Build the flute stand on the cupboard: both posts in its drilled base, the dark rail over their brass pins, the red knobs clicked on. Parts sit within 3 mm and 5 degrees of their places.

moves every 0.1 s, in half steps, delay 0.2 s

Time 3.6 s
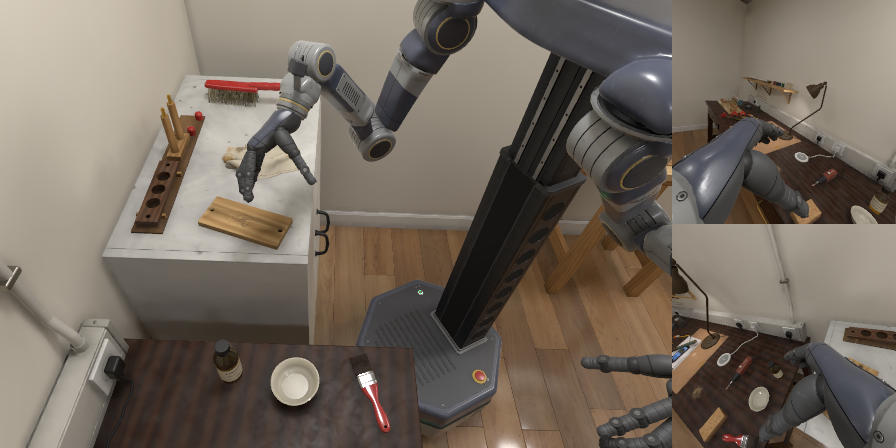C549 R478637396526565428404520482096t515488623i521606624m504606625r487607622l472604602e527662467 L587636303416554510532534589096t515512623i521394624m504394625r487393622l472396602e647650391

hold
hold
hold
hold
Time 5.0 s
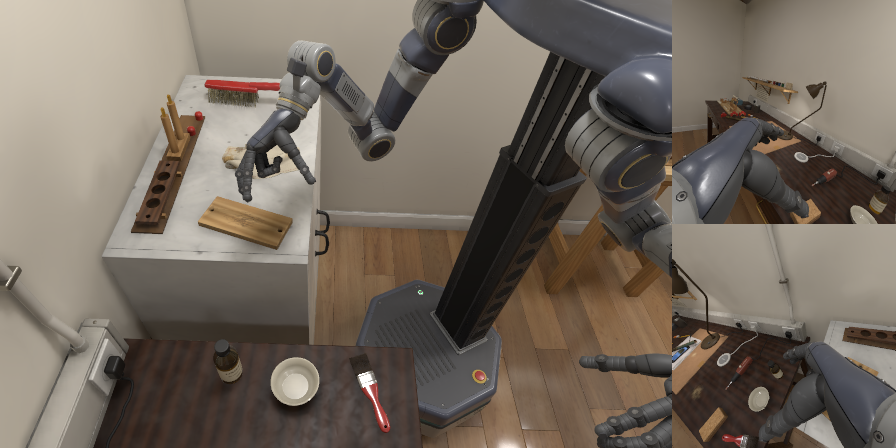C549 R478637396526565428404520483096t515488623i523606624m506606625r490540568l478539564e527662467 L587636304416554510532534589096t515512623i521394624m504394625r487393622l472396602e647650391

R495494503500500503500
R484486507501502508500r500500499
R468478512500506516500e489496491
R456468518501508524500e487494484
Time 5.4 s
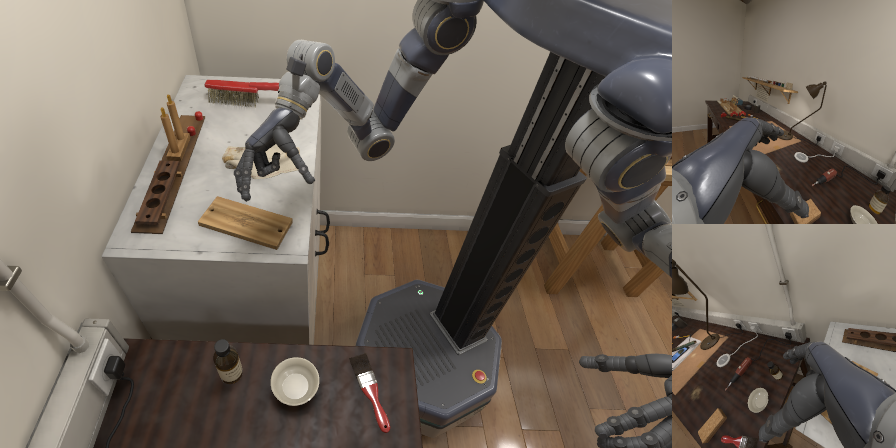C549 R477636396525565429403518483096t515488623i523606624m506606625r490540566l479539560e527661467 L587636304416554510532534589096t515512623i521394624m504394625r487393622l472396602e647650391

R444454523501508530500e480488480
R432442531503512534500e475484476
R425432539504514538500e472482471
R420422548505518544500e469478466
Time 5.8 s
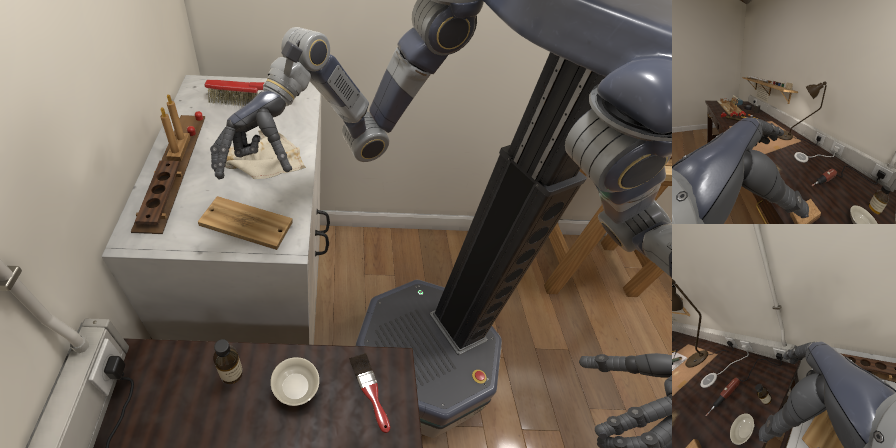C549 R465628401508569428401500489096t515488623i523606624m506606625r490540566l479539560e523660464 L587636304416554510532534589096t515512623i521394624m504394625r487393622l472396602e647650391

R418414556506522545500e468476460
R420408569509524545500e469470453
R424406580511526543500e470464448
R431410591513530540500e474462444
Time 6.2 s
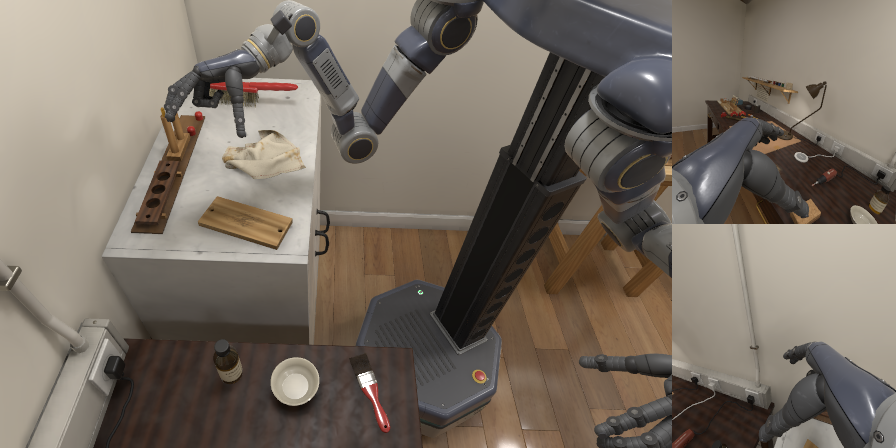C549 R446610412475570433405468502096t515488623i523606624m506606625r490540566l479539560e516655456 L587636304416554510532533589096t515512623i521394624m504394625r487393622l472396602e647650391

R437420599514534536500e478458439
R446434604515536529500e483454433
R453452610514538520500e486446430
R462472615513538509500e489440433
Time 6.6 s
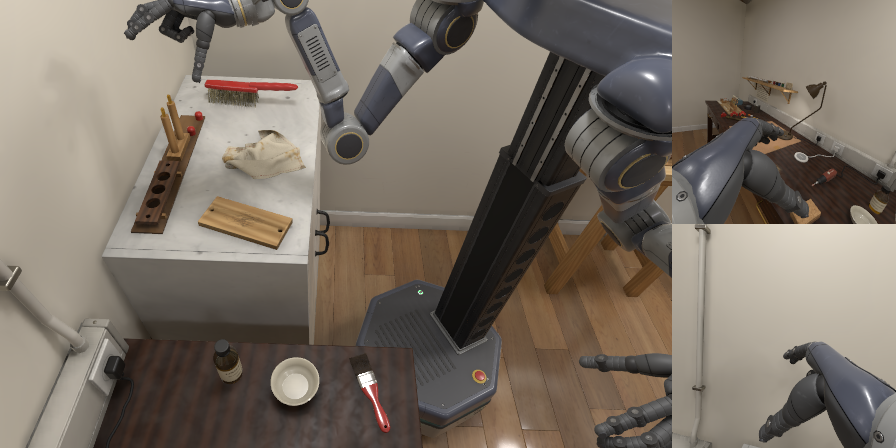C549 R429591433443565450420442517096t515488623i523606624m506606625r490540566l479539560e509646444 L587636304416554510532534589096t515512623i521394624m504394625r487393622l472396602e647650391

R472494616510536498500e490432434
R482518608506532490500e495428435
R490542592506528481500e500428442
R498562570506520474500e505424444
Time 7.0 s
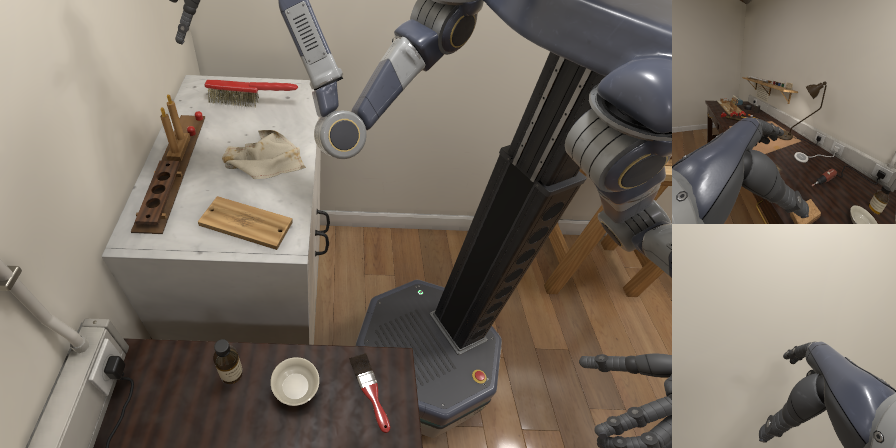C549 R421587458430566473429437532096t515488623i523606624m506606625r490540566l479539560e506632430 L587636304416554510532534589096t515512623i521394624m504394625r487393622l472396602e647649391

R505576546507514470500e513420445
R510584525506506468500e515428455
R515586505504498467500e516432463
R519584487504494467500e520430464
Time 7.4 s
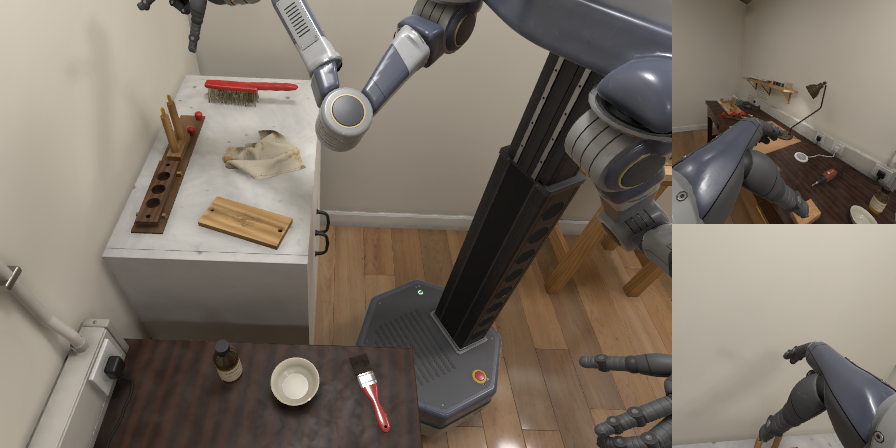C549 R421603472442580484422451539096t515488623i523606624m506606625r490540566l479539560e507615417 L587636304416554510532534589096t515512623i521394624m504394625r487393622l472396602e647650391

R521580476506490468500e520434470
R523572467506486471500e519444477
R524560463505484475500e519452484 Le497496500
R523550464504484480500e516460487
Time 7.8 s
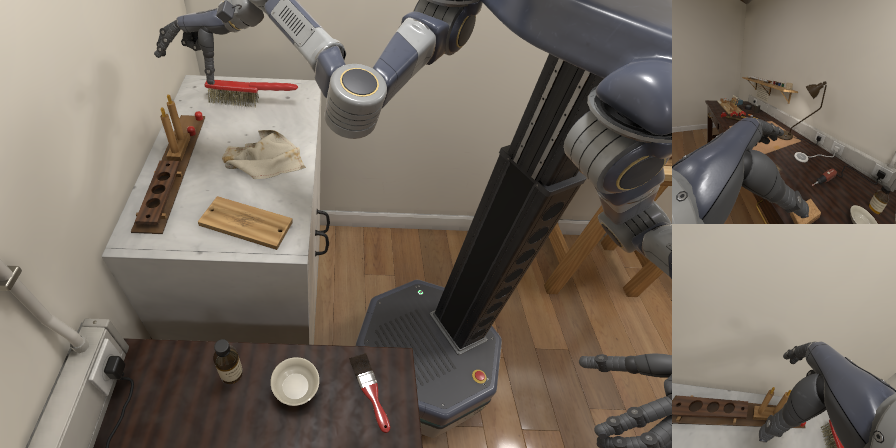C549 R425622468464592484410470532096t515488623i523606624m506606625r490540566l479539560e511600410 L587636304416554510532534589096t515512623i521394624m504394625r487393622l472396602e647650391

R520540470503486484500e512468492
R518530476500488487500e511474493
R511518483501492493500e505482497 Le501502498
hold
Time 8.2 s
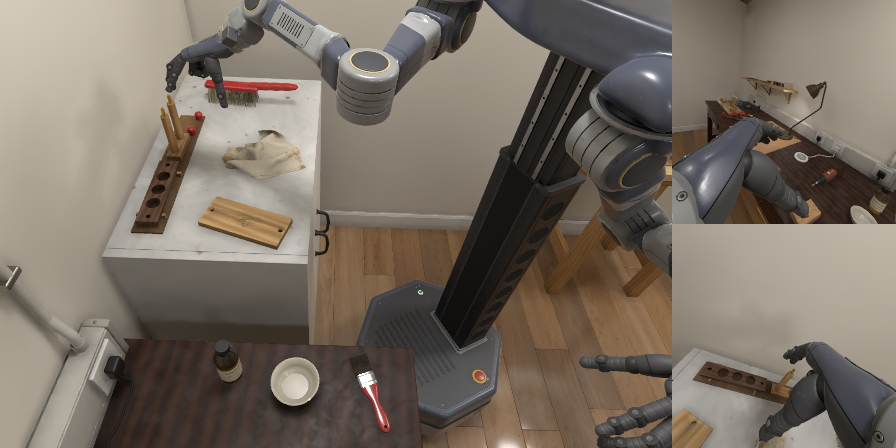C549 R431633460479596484404483520096t515488623i523606624m506606625r490540566l479539560e515591407 L587636304416554510532534589096t515512623i521394624m504394625r487393622l472396602e646649391

R503500500
R503502503498500499500
hold
R500498503
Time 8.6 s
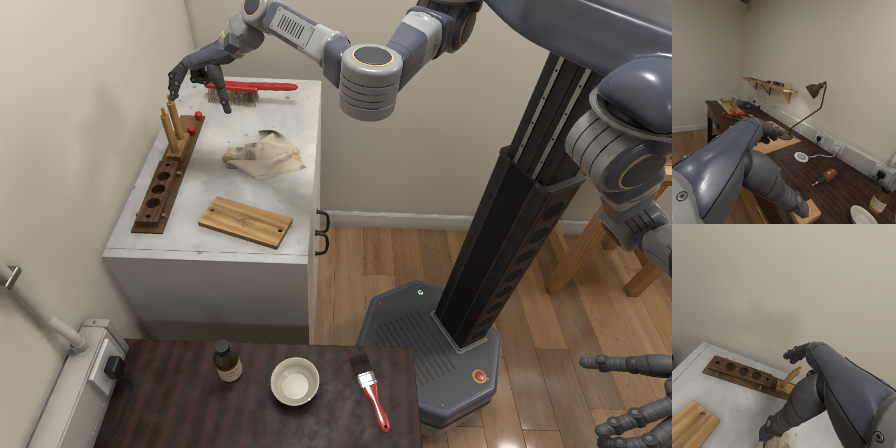C549 R432635458482597484403485518096t515488623i523606624m506606625r490540566l479539560e516589406 L587636304416554510532533589096t515512623i521394624m504394625r487393622l472396602e647650391

R495490509502500501500t500507501i500489501m500492500
R486474522506502502500t500512501i500485501m500488500
R475470542507502504500t500512501i501487500m500488500
R460482563509502505500t500512500i501489500m500488500e452502535
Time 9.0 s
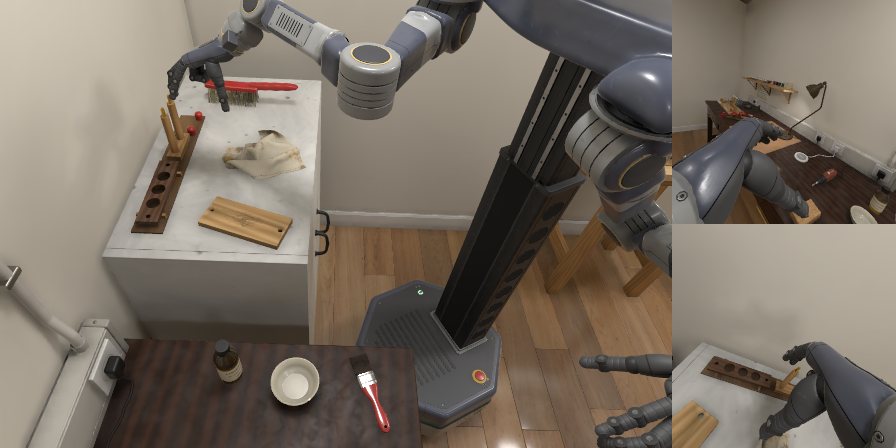C549 R431633459482597484403485518093t515492624i523598626m506602625r490540566l479539560e515589406 L587636303416554510532533589096t515512623i521394624m504394625r487393622l472396602e647650391

R448498577510502506500t500513500i500488500m500488500e443508546
R444512581512502508500t500513500i500488500m500488500e444514550
R445524580512504508500t500512500i500488500m500488500
R448530577512504508500t500511500i500495500m500488500
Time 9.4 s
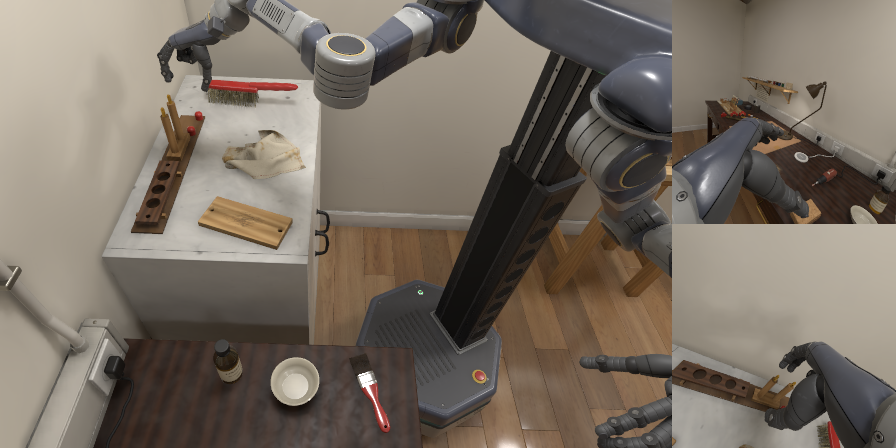C549 R421630473478597492404480518060t515508624i524582625m506585625r490540566l479539560e506589414 L587636304416554510532533589096t515512623i521394624m504394625r487393622l472396602e646649391

R454542569512502508500t500509500i500495500m500495500
R462556557510502506500t500502500i500496500m501495500e472544542
R473558540508502506500t500503500e486536525
R487548521506502505500t500505499i499497499m500496499r500500499l500500499
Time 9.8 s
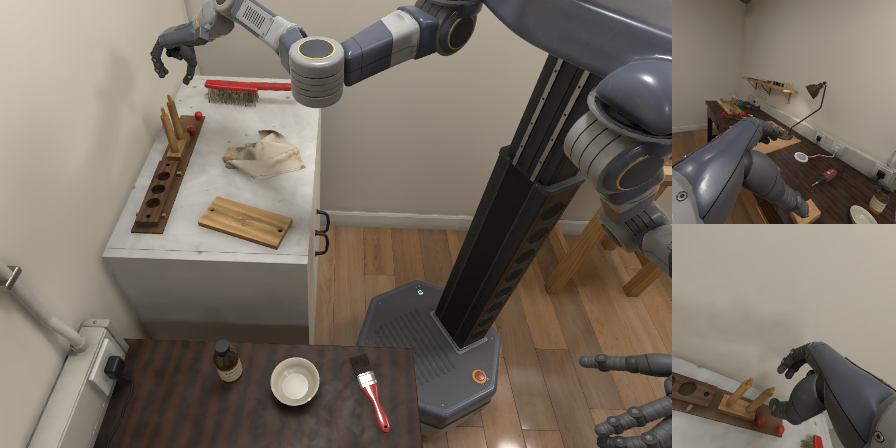C549 R409639489474596501405474518037t515521624i524573625m506574625r490540566l479539560e495597425 L587636304416554510532534589096t515512623i521394624m504394625r487393622l472396602e647650391

R498532509505502504500t500502500i500499500m500499500r499500500
Ri500501500r499500500
R504502498r500500501
hold
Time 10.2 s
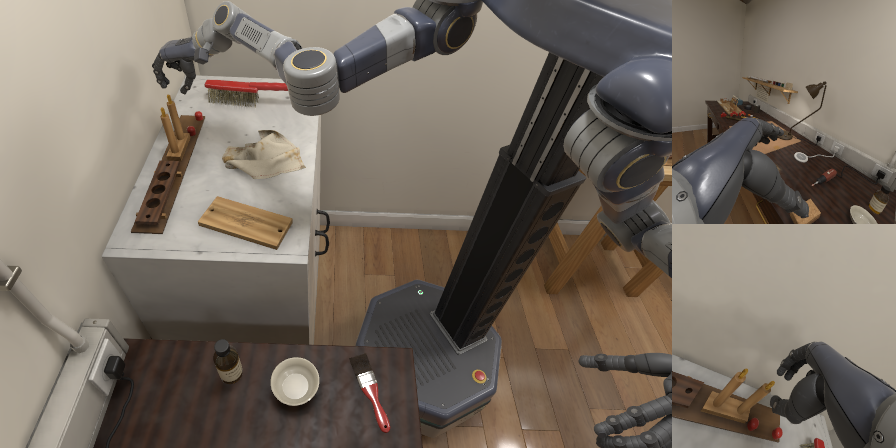C549 R406648494471596505406470518031t515524624i524569625m506570625r490540566l479539559e493603429 L587636304416554510532534589096t515512623i521394624m504394625r487393622l472396602e647650391

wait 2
R502498501
hold
R502496501
R503496503
hold
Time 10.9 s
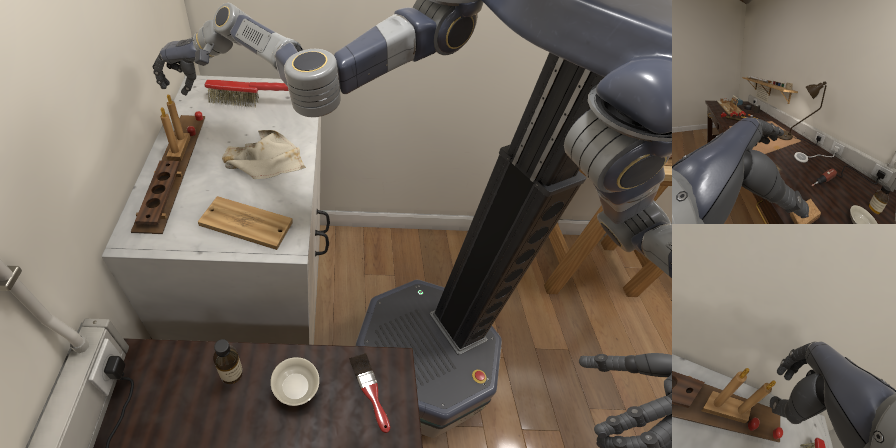C549 R407648494471595505406470518033t515523624i524571625m507571625r490540567l479539559e494604429 L587636304416554510532534589096t515512623i521394624m504394625r487393622l472396602e647650391

hold
hold
R486510504
R472522508
R472542508
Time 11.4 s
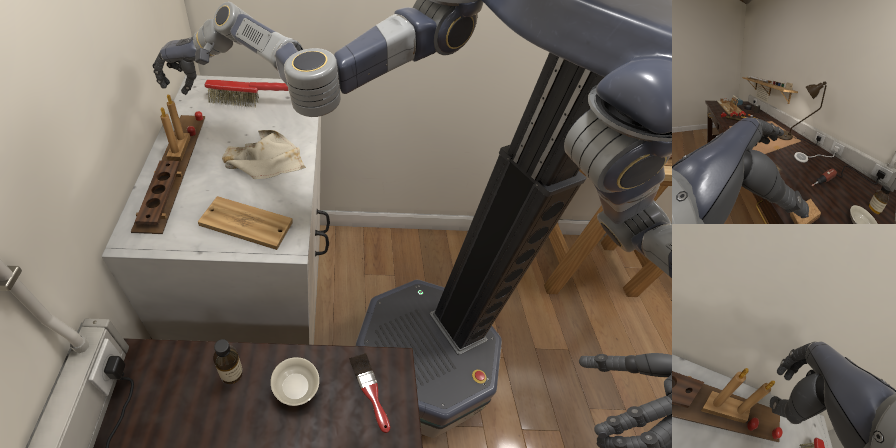C549 R407648494471595505406470518033t515523624i524571625m507571625r490540567l479539559e494604429 L587636304416554510532534589096t515512623i521394624m504394625r487393622l472396602e647650391

R479558506
R489568504e499532517
R499568502t500505500i500496500m500495500e502532513
R503560500e505532510
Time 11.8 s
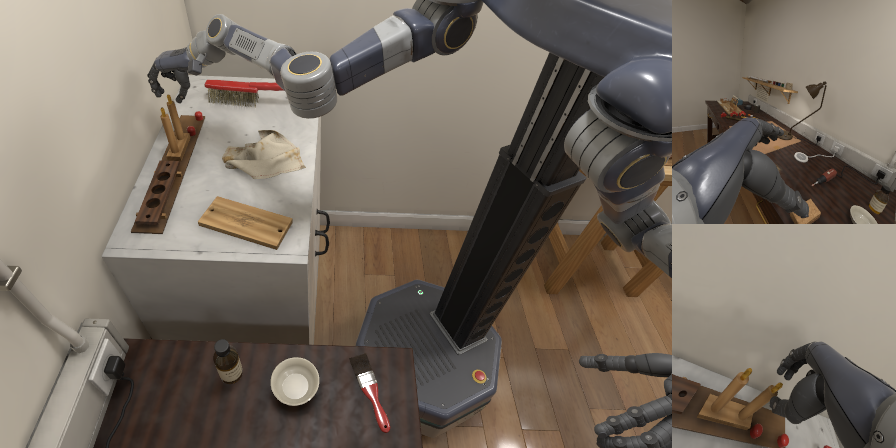C549 R401656495471596505406471518033t515523624i524571625m507571625r490540567l479539559e492609434 L587636304416554510532534589096t515512623i521394624m504394625r487393622l472396602e647650391

R503552503t500505500i500496500m500495500
R503540503t500505500i500496500m500495500
R503528500t500504500i500496500m500495500
R503514500t500504500i500495500m500494500
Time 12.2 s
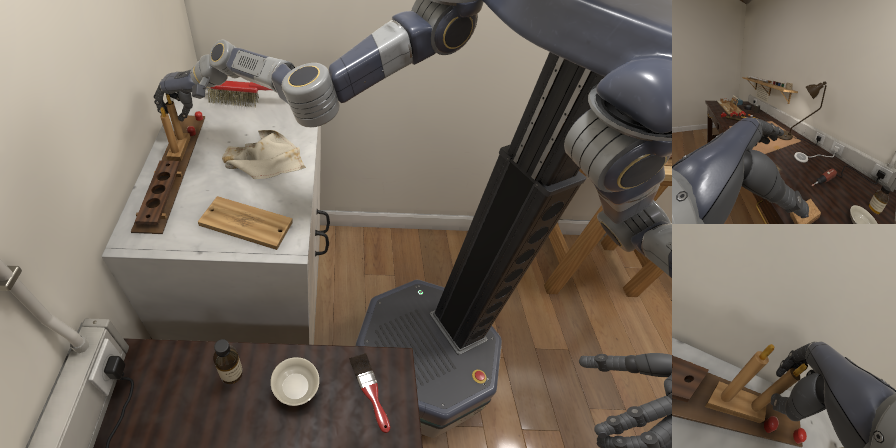C549 R400670495471595505406470518024t515528624i524567625m507566625r490540567l479539559e492616436 L587636304416554510532534589096t515512623i521394624m504394625r487393622l472396602e647650391

R502504501t500499500i500498500m500499500
Rt501509497i499498499m500498498r500500499
Rt501517495i499495498m499495497r500500497l501500498
Rt502523492i499492497m499491496
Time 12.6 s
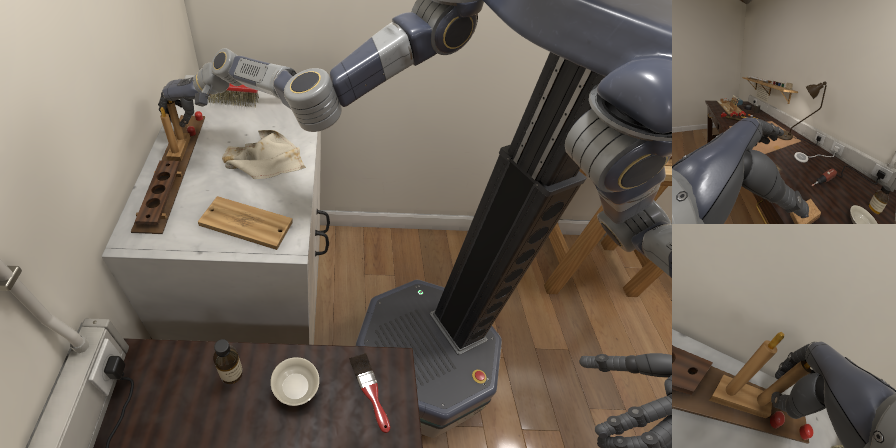C549 R401674495471595505406470518017t515530625i524562625m507561626r490540567l479539559e493618437 L587636304416554510532534589096t515512623i521394624m504394625r487393622l472396602e647650391

Rt502521493r500500497l501500497
Rt502521493i499492498r500500497
Rr500500497l501500497
R500496500r500500497
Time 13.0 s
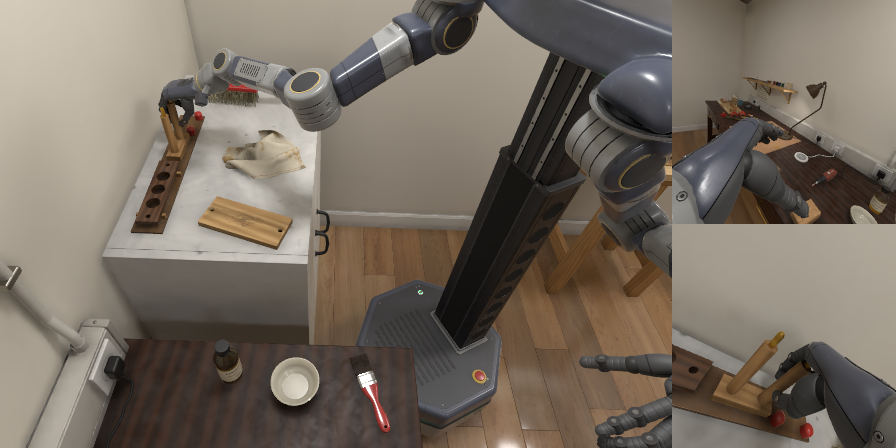C549 R401674495471596505406470518013t515532624i524561624m506559624r490540564l479539557e493618437 L587636304416554510532534589096t515512623i521394624m504394625r487393622l472396602e647650391

R500474500r500500497l500500498
R505448497
R531438485r500501497l500501498e511470462
R556442469e526472441
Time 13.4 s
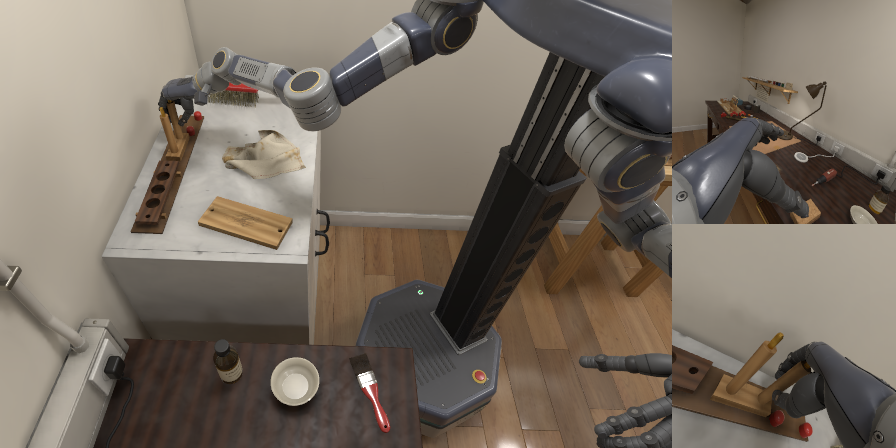C549 R400672495471596505406470518013t515533624i524561625m506560625r490540560l479539554e493617437 L587636304416554510532534589096t515512623i521394624m504394625r487393622l472396602e647650391

R568456451e544484430
R573472439501498498500e555494429
R568484429501492498500t501519493r499501499l500501499e559496434
R560492423500484497500e558502444
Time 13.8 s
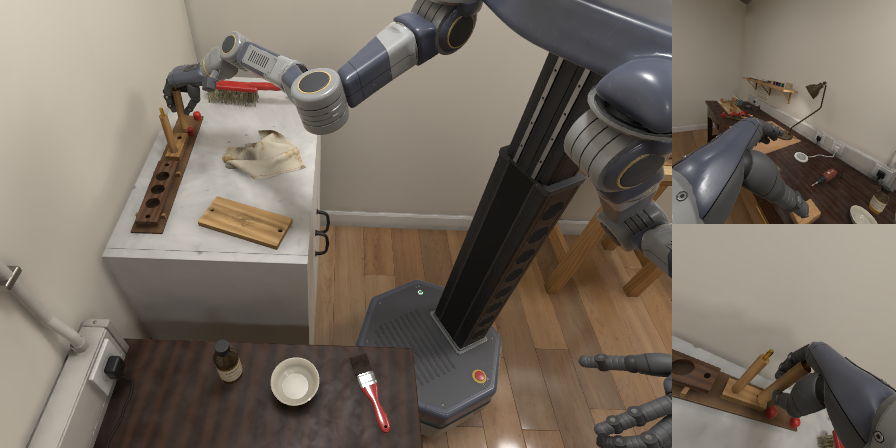C549 R410660488470595506406470518012t516533624i524561625m506560625r490540557l479540552e499612425 L587636304416554510532534589096t515512623i521394624m504394625r487393622l472396602e647650391

R553498419498478499500e557508454
R547502417498474499500r500502499l500501500e555506460
R540506413500472497500e553506466
R534508411500472497500e553512472
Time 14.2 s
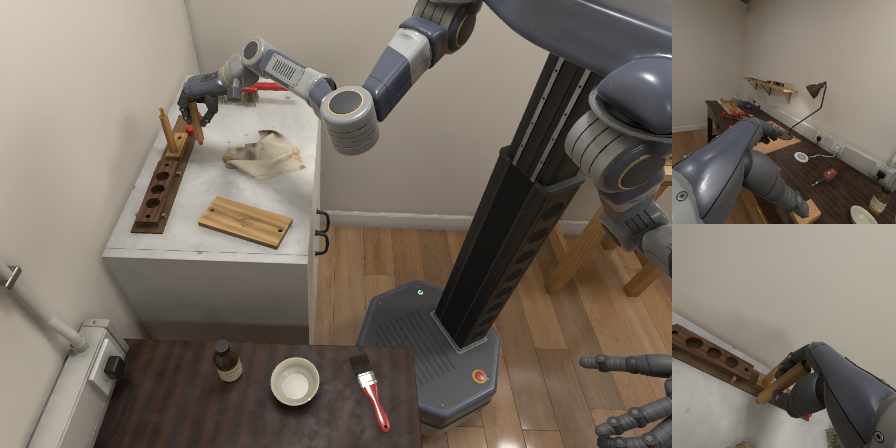C549 R423658471470595503405470508012t515533624i524561625m506560625r490541557l479541551e512613412 L587636304416554510532533589096t515512623i521394624m504394625r487393622l472396602e647650391

R530514410500472497500e548510478
R522518409500472497500e545510481
R517524412500472497500e541514485
R512528418498474499500e533516492
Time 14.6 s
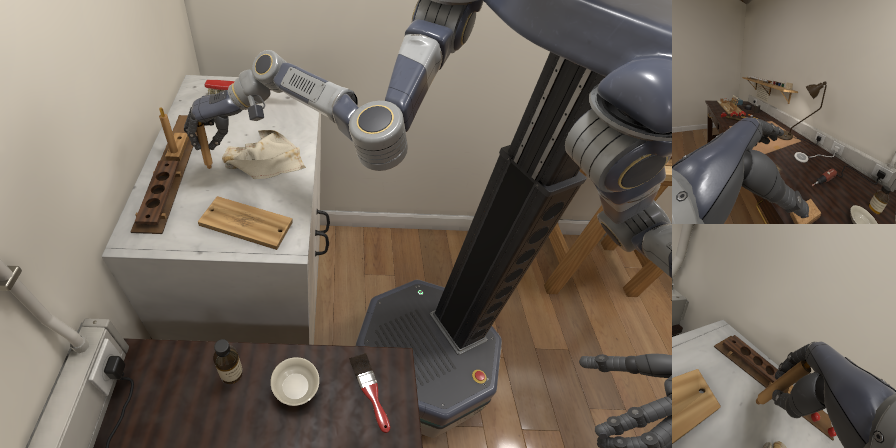C549 R431660451472596497405472487012t515533624i524561625m506560625r490543556l478542551e524615405 L587636304416554510532533589096t515512623i521394624m504394625r487393622l472396602e647650391

R506532437500484500500e525512495
R502534460500492500500e518512497
R501528483
R501518498
